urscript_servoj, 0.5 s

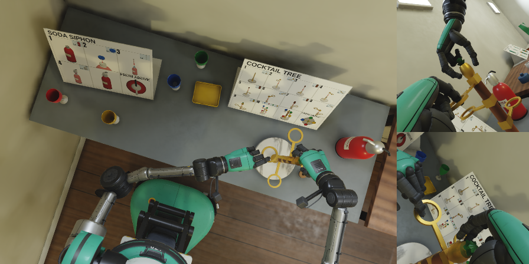R joints 125 69 -110 81 115 -69 -28, 536 -381 361, 0 -1 -100, 80 60 -1, 40, tips 15 19 124, 24 74 126, 6 75 126, -10 40 66, -21 39 59. L joints 57 4 -61 88 35 -29 15, 503 -260 291, 35 -61 -71, -36 61 -71, 40, tips 15 -9 124, 15 -83 126, 7 -44 74, -10 -40 66, -21 -39 59. Torso joints 320. Base. Camera 469 -32 1414, 6 1 -100, 29 -96 1
servoj([2.1831, 1.2031, -1.9122, 1.4063, 2.0127, -1.2045, -0.4898]) # right
rq_move(149) # right
set_thumb([0.015, 0.019, 0.124]) # right
set_index([0.024, 0.074, 0.126]) # right
set_middle([0.006, 0.075, 0.126]) # right
set_ring([-0.010, 0.040, 0.066]) # right
set_little([-0.021, 0.039, 0.059]) # right
servoj([0.9887, 0.0627, -1.0570, 1.5440, 0.6056, -0.5113, 0.2603]) # left
rq_move(150) # left
set_thumb([0.015, -0.009, 0.124]) # left
set_index([0.015, -0.083, 0.126]) # left
set_middle([0.007, -0.044, 0.074]) # left
set_ring([-0.010, -0.040, 0.066]) # left
set_little([-0.021, -0.039, 0.059]) # left
set_torso([0.320])
set_base([0.000, 0.000, 0.0000])

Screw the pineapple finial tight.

servoj([2.0077, 0.9978, -1.7801, 0.9951, 2.2993, -1.5574, -1.2215]) # right
rq_move(215) # right
set_thumb([0.016, 0.040, 0.120]) # right
set_index([0.022, 0.061, 0.123]) # right
set_middle([0.006, 0.062, 0.123]) # right
set_ring([-0.010, 0.040, 0.063]) # right
set_little([-0.021, 0.039, 0.057]) # right
servoj([0.9884, 0.0622, -1.0566, 1.5470, 0.6030, -0.5135, 0.2612]) # left
set_thumb([0.015, -0.010, 0.124]) # left
set_index([0.015, -0.084, 0.126]) # left
set_middle([0.007, -0.043, 0.073]) # left
